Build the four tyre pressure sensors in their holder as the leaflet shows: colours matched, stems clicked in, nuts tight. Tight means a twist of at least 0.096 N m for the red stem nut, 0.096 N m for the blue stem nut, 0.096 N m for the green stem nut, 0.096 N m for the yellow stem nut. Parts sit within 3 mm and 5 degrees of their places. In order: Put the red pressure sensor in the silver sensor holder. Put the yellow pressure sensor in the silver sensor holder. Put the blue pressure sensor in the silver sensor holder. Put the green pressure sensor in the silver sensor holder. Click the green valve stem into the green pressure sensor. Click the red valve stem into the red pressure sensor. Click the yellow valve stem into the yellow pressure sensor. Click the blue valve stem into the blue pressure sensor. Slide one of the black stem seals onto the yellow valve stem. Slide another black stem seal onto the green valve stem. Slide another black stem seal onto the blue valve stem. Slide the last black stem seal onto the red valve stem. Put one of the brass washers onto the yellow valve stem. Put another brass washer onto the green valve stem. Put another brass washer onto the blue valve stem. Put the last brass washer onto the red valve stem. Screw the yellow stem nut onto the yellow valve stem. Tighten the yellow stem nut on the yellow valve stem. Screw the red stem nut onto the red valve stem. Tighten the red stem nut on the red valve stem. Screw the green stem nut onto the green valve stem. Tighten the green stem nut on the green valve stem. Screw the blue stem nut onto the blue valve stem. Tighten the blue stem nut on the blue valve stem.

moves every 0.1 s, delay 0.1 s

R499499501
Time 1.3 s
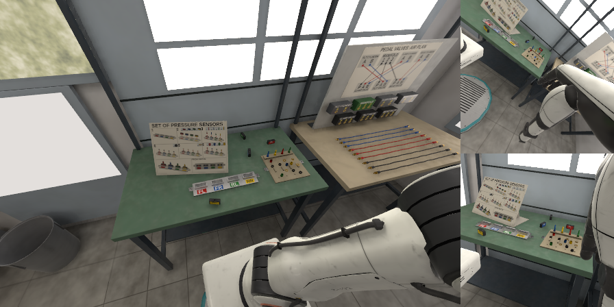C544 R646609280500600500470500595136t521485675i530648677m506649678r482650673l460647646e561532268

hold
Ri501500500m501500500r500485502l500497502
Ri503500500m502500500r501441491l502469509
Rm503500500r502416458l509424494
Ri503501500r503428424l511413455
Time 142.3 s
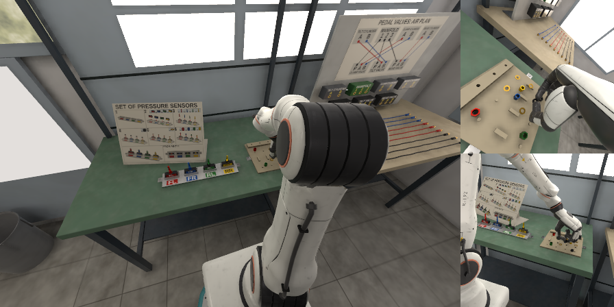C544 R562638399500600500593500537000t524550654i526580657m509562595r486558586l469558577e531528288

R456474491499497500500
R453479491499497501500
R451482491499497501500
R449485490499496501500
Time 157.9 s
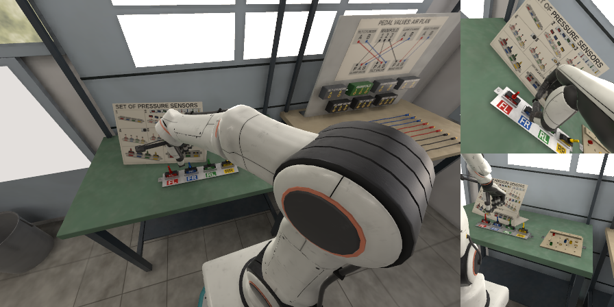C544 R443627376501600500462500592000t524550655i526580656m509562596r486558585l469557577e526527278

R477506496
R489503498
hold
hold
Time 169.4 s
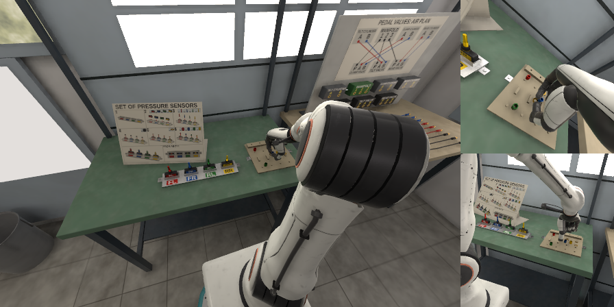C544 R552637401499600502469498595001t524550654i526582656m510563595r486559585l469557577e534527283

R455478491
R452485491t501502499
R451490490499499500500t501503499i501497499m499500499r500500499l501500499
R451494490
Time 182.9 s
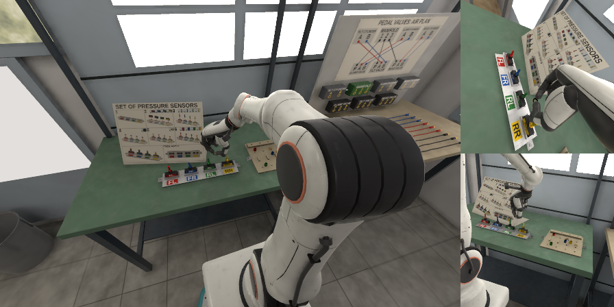C544 R481628387501600500413501550001t525550655i526581657m509563593r486560583l469558575e529527281

R484505492501501501500
R494502497
Rt500503499
Ri500497499m500500501r500500501l501500501
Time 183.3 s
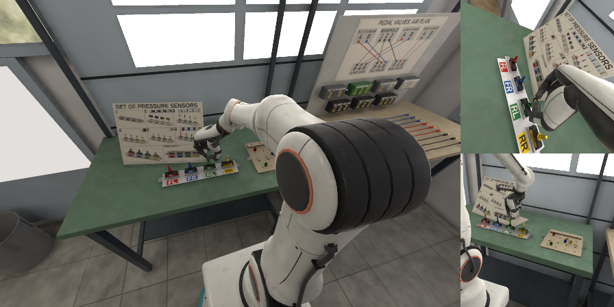C544 R477630385500600500414500551001t525550655i526581657m509563593r486560583l469558575e529527280

Rm500500502l501499502
Rm500500503r500499502
hold
R502500500
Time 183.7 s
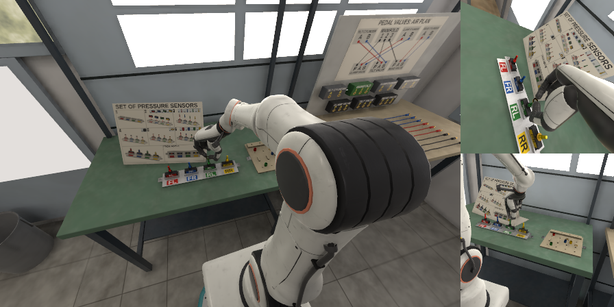C544 R477630385500600500414500551001t524550655i526581657m509563595r486559585l470557577e529527280

hold
hold
hold
hold
hold
R501499500
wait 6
R500506499
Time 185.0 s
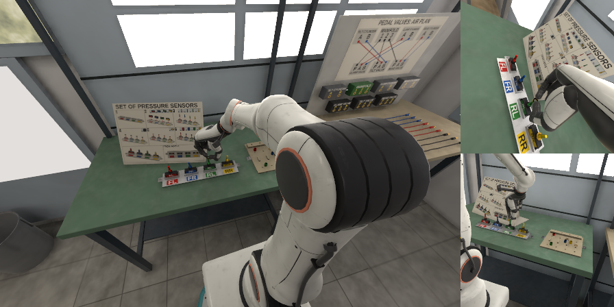C544 R477630386500600500414500551001t524550655i526581657m509563596r486559585l470557577e529527280

R501513499
R501517499
R501517500
R500515500
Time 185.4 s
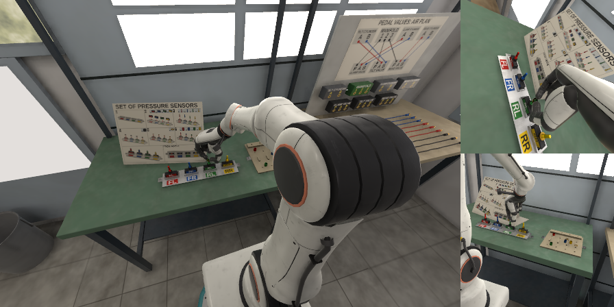C544 R477636386500600500414500551001t524550655i526581657m509563596r486559585l470557577e529527283

R501512499t500502499m500500501l500500501
R501506499t500501500i500499500m500500501l500500501
Rt500499500i500501500m500500499l500500499
Rt500498500i500502500m500500499l500500499
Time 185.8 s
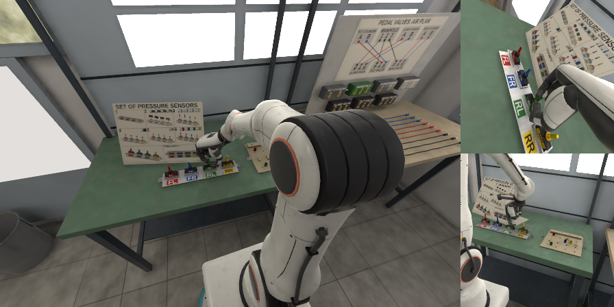C544 R477640386500600500414500551001t524550655i526581657m509562596r486559585l469557578e528527285

Rt500497500i500503500
Rt500496500i499504500m500500501r500500501l501500501
Rt500496500i499505500m500500503r500500503l501500502
Rt500498500r500499506l500500504
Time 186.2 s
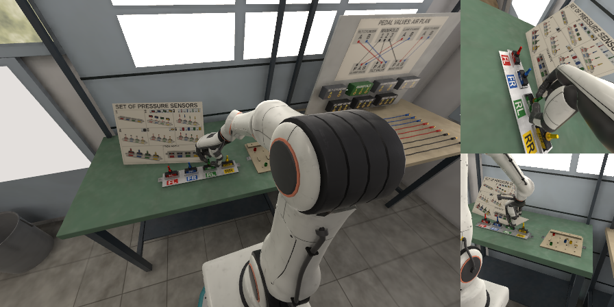C544 R477640386500600500414500551006t524546655i525585657m510562596r486558586l469557577e528527285

Rm499500503r500499506l500500504
Rm499500503r500498504
Rm500500503r500500503l500500502
Rm500500503l500500502
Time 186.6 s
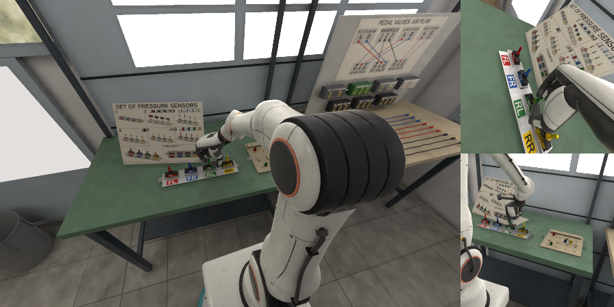C544 R477640386500600500414500551009t524545655i525588657m509562601r486557593l469557582e528527284

Rm500500503
Rm500500503l501499501
Rm500500503l501499501
R500498500m500500503
R500489500
R501479499500501500500l500500501
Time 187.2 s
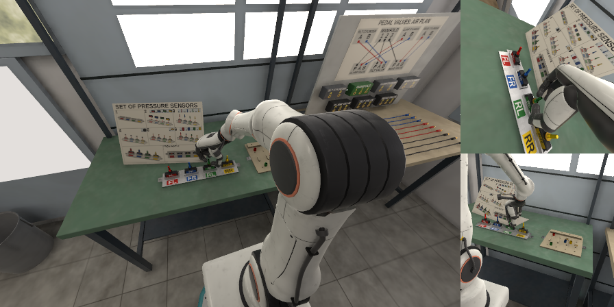C544 R477639386500600500414500551009t524545655i525589657m509562605r486557594l470556584e529527284

R506473500500504500500
R512473503500509500500
R521480505500514500500
R528489506500517500500
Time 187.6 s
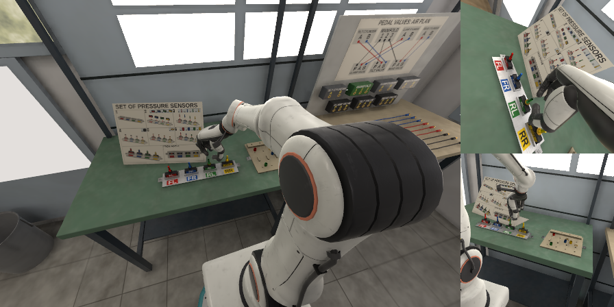C544 R482628387500600501421499562009t524545655i525589657m509562605r486557594l470556585e530527276

R531495507500518500500
R531498508500518500500
R531499507500518499500
R532500507500518499500
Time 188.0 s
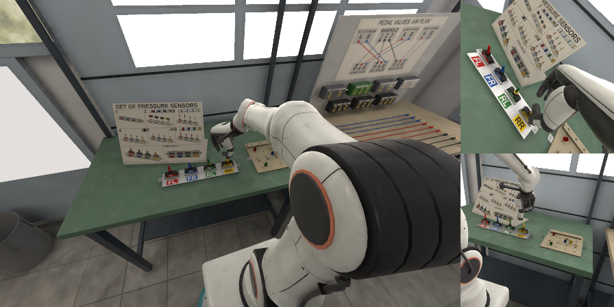C544 R496627390499600500441499581009t524545655i525589657m509562605r486557594l469556585e531527271

R532501508500518499500
R531503507500518499500
R530503507501518499500
R531502508501519498500
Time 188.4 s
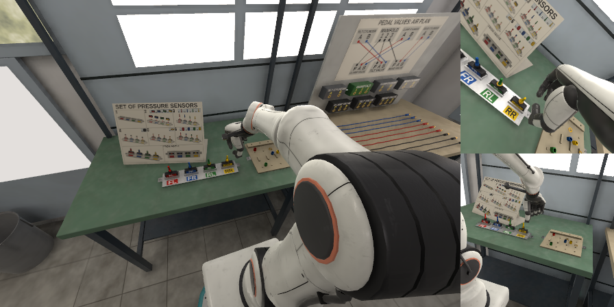C544 R509628394498600500466499594009t524545655i525589657m509562605r486557594l469556585e531527268

R531503507500519498500
R531505507500518499500
R532506508500518499500
R531506508500518498500
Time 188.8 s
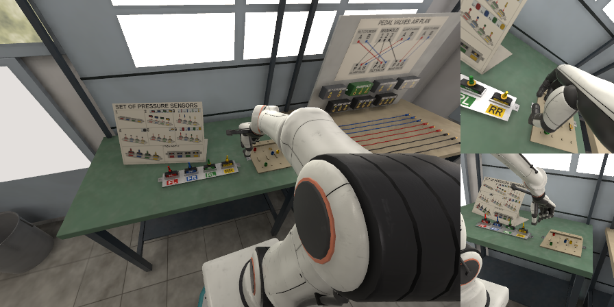C544 R522630397498600500494500600009t524545655i525589657m509562605r486557594l469556585e531527269

R531505507501518498500
R530506507501518498500
R531507507500519498500
R531507508500519499500
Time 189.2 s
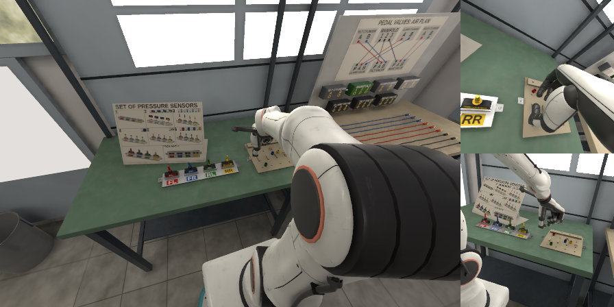C544 R536632401499600501522499598009t524545655i525589657m509562605r486557594l469556585e531527272

R531507507500518499500
R530507507500518498500
R531507508500519498500
R530508507500519498500
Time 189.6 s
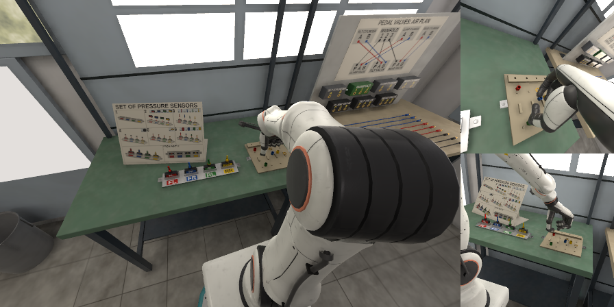C544 R549635404499600501549500587009t524545655i525589657m509562605r486557594l469556585e531527279

R530508507500518498500
R530508507500518498500
R530508508500519499500
R530508507500519499500
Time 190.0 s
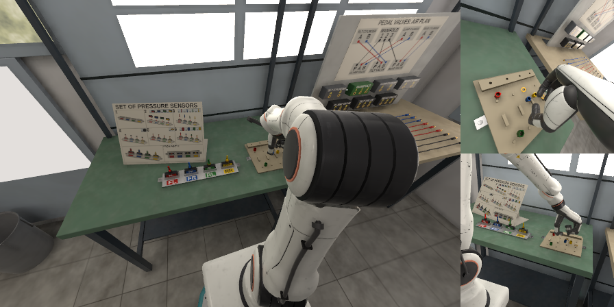C544 R562638407500600501571499570009t524545655i525589657m509562605r486557594l469556585e532528288

R529508507500518498500
R527508506500516498500
R521506505500513499500
R515504503500509499500
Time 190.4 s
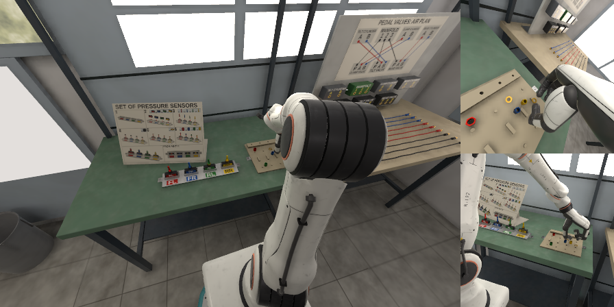C544 R573641410500600501586499551009t524545655i525589657m509562605r486557594l469556585e534530297

R507502501500505499500
R502501500
hold
hold
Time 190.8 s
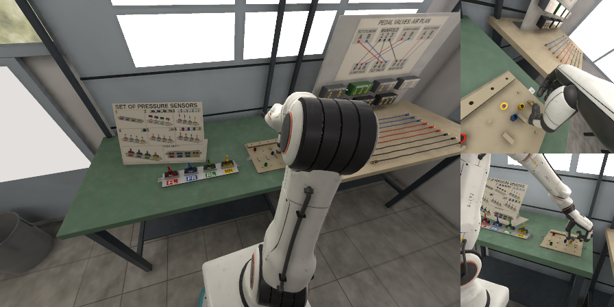C544 R576642411501600501588499547009t524545655i525589657m509562605r486557594l469556585e535531299

hold
hold
R499499499
hold
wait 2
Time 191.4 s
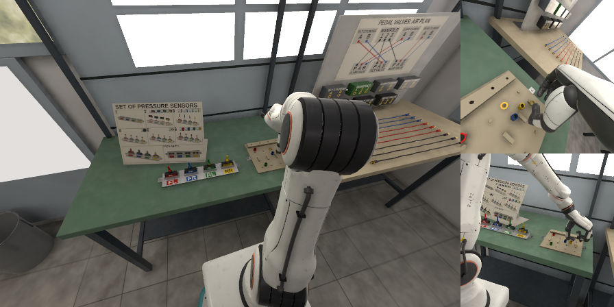C544 R575642411501600501588498548009t524545655i525589657m509562605r486557594l469556585e535531299

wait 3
R501508498
R502516497
R501518498
R500512499
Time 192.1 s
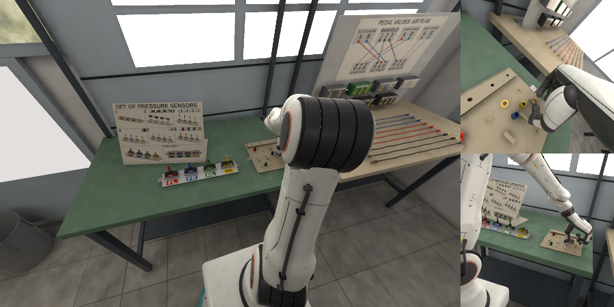C544 R576648410501600501588499548009t524545655i525589657m509562605r486557594l469556585e535531302

R500506499
hold
hold
Rt500503500i500496500
Rt500505500i501494500
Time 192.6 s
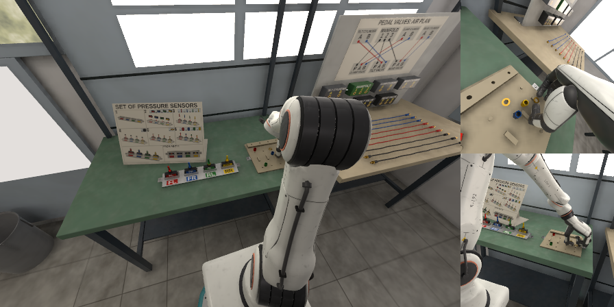C544 R576649410501600501588498548009t524545655i525589657m509562605r486557594l469556585e535532302

hold
Rt500504499i501494499
Rt500503500i500494500
Rt500499499i500499499
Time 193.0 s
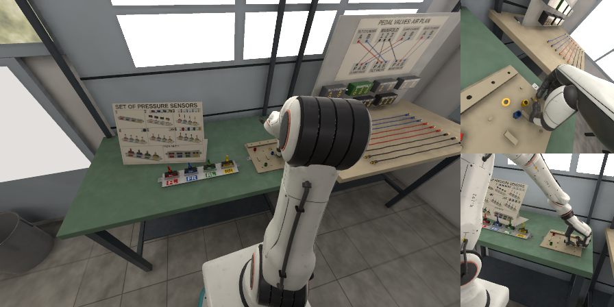C544 R576649410501600501588498548001t524550655i526582657m509562605r486557594l469556585e535532302

Rt501500499i501497498m500500497r500500498l501500498
Rt501501498m500499495r500500496l501500496
Rt500503499i500496499
Rt500503499m500500495r500500496l501501496
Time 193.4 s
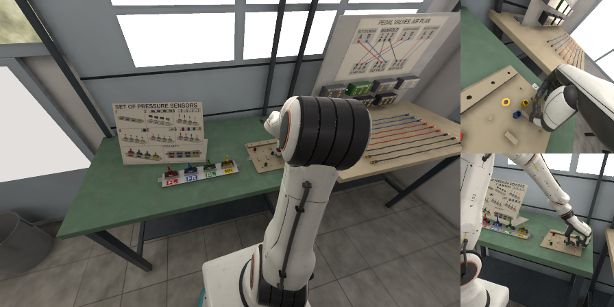C544 R576649410501600501588498548000t525550654i526580656m509561602r486557591l470556582e535532302

Rm500500495r499500496l501501496
Rr499500496
Rm500500496r500501496l500500497
Rm500501497r500501497l500501497
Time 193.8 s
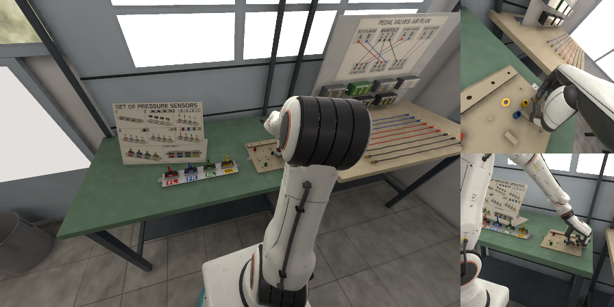C544 R576649410501600501588498548000t524550654i526580656m509561596r486557586l470557578e535532302

R500497499
R500492499m500501498r499502498
R500487500
R498483499
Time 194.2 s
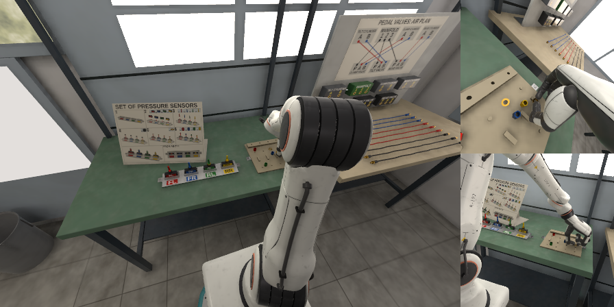C544 R576647410501600501588498548000t524550654i526580657m509562593r486559583l469558575e535531301

R489476497
R478470494499499500500
R467469491
R458473489500499500500
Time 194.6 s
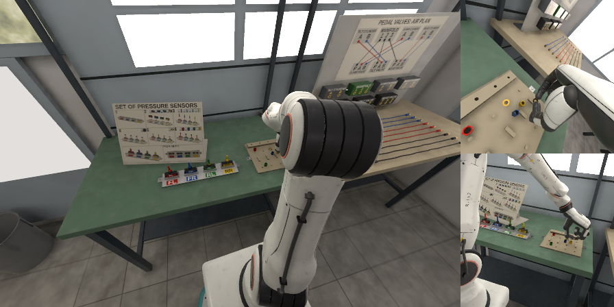C544 R569637408501600501588498548000t524550654i526580657m509563593r486559583l469558575e532529293

R453478487500498500500
R451481486499498501500
R449484486
R448487486498499501500
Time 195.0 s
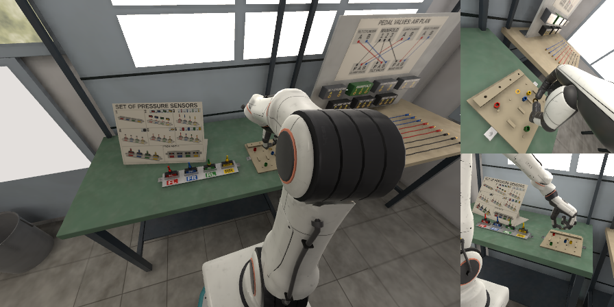C544 R549627403502600502587497550000t524550654i526580657m509563593r486559583l469558575e529527284

R448490486498498501500
R448492487499498502500
R447494486
R448496486499498502500
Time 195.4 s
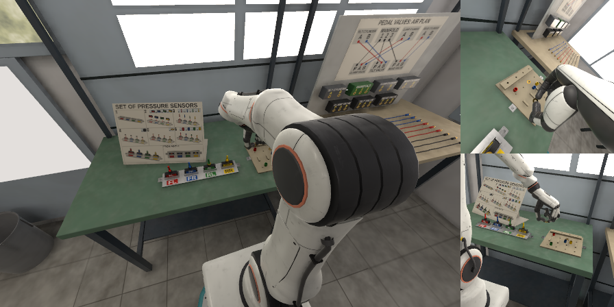C544 R527623397502600502586497551000t524550654i526580657m509563593r486559583l469558575e528527281

R448498486
R448499486
R448501486498498501500
R447503486
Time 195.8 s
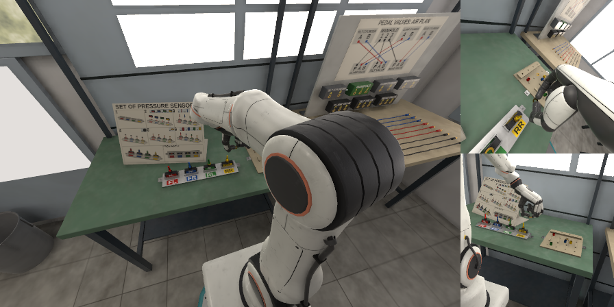C544 R504622391502600502585498553000t524550654i526580657m509563593r486559583l469558575e525527283

R448505486
R449506486499499502500
R448507485499498502500
R449509486
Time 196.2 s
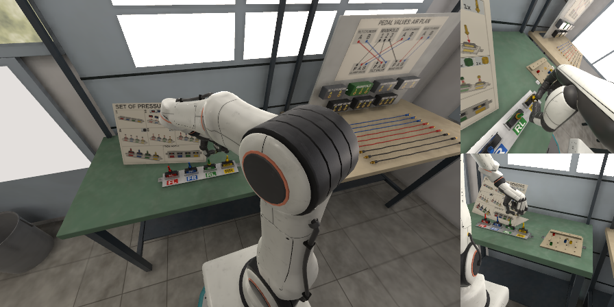C544 R482624385502600501584498554000t524550654i526580657m509563593r486559583l469558575e518529288

R451511487499498502500
R456512488
R465510490
R475507493499499501500
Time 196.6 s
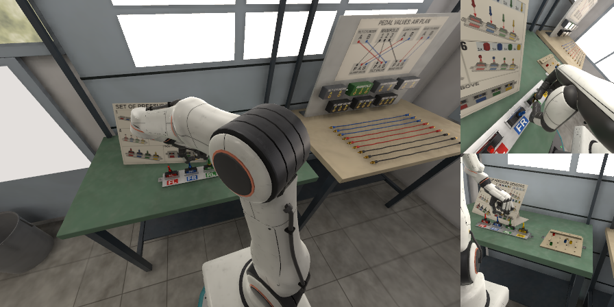C544 R461629379501600500583499556000t524550654i526580657m509563593r486559583l469558575e508532293

R487503496
R496501498
hold
hold
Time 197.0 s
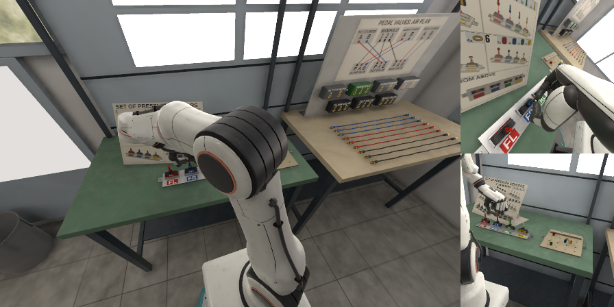C544 R456630378501600500583499556000t524550654i526580657m509563593r486559583l469558575e506533293

R501499500500500501500
hold
hold
hold
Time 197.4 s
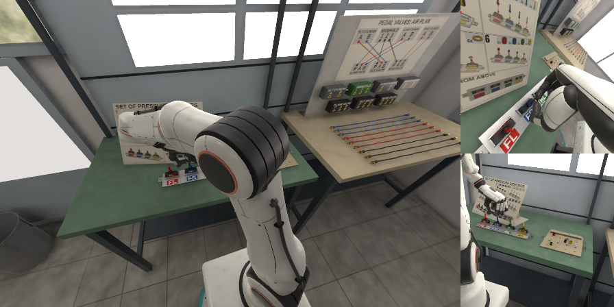C544 R456630378500600500583500556000t524550654i526580657m509563593r486559583l469558575e507532293

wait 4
R503499500
hold
hold
Ri501496498
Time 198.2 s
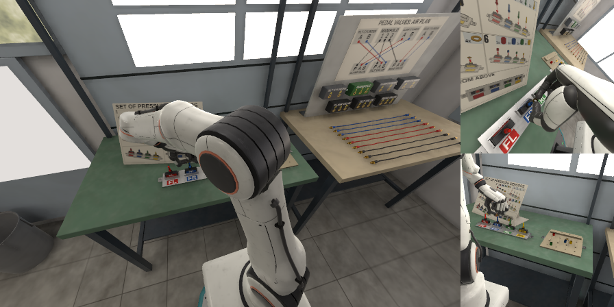C544 R456630378500600500583500556000t524550654i526580657m509563593r486559583l469558575e507532293

hold
hold
hold
hold
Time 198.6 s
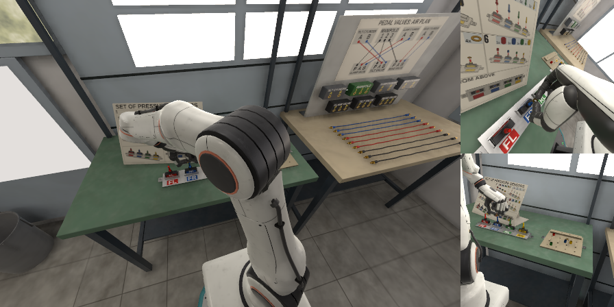C544 R456630378500600500583500556000t524550654i526580657m509563593r486559583l469558575e507532293

hold
R502505500
R503511501
R503516501
R502517500
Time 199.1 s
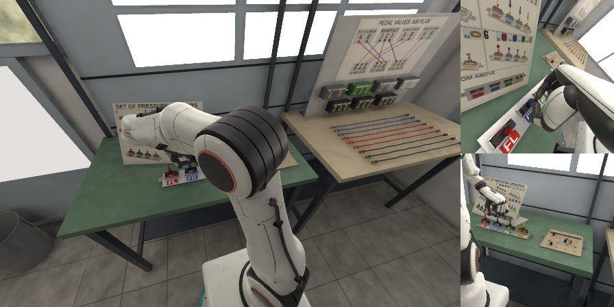C544 R457635379500600500583500556000t524550654i526580657m509563593r486559583l469558575e506533294

R501515499
R501510499t500503500i500498499
R501505499t500501500i500499500
Rt500499500i500501500l500500501
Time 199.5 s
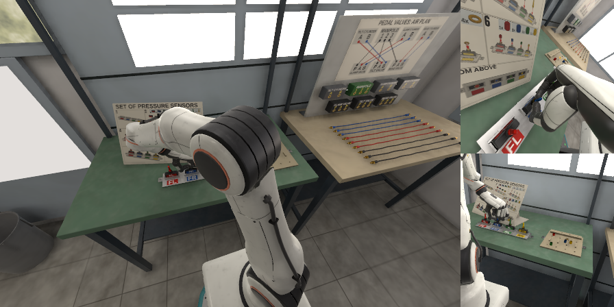C544 R457640379500600500583500556000t524550655i526580657m509563593r486559583l469558575e504534295

Rt500498500i500502500l500500501
Rt500497500i500503500l501500500
Rt500497500i500503500l501500500
Rt500495500i499507500m500499506r500499503l500500502
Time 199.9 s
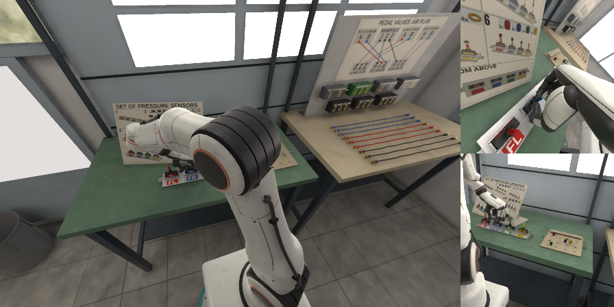C544 R457640379500600500583500556004t524547655i526582657m509563593r486559583l469558575e505534295

Rt500498500m500500508l500499502
Rm500500509r501496505l501497505
Rm499500507r501497505l501498505
Rm499500503r500498505l501498504
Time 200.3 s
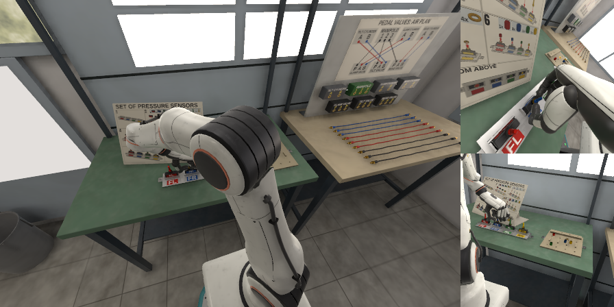C544 R457640379500600500583500556009t524545655i525589657m509562602r486556588l469555580e505534295

Rm500500503l501500503
Rm500500502r500500502l501500503
Rr500501502
Rr500501502
R501498500
R501489500r500501501
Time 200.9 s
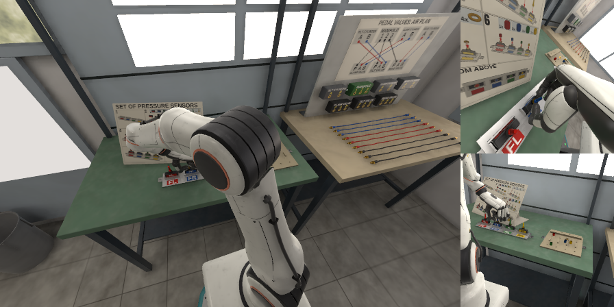C544 R457640379500600500583500556009t524545655i525589657m509561605r486556593l470555585e505534295

R503479500
R510469503500499500500t500502499i500497499m500500499r500501499l500500499
R520466508500498500500t500502500i500498500m500501500r499500500l500500501
R534472514500498500500t500502499i500497499m500500499l500500499
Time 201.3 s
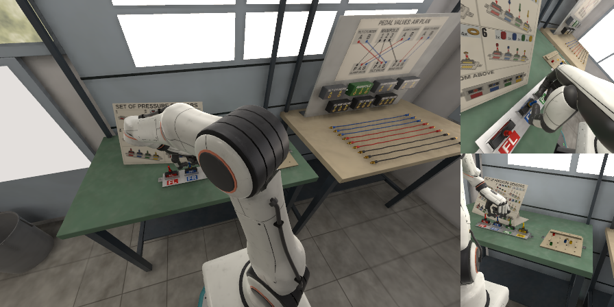C544 R460630380500600500582500557007t524546654i525588657m509561605r486557593l470555584e510531292

R545482517500497500500t501503499i501497498m500500496r500500496l501501497
R549489519501497500500t500500501i500499500m500500501r500500501l501500500
R550493520501497499500t500499501l500500501
R551497520501497499500r500500503
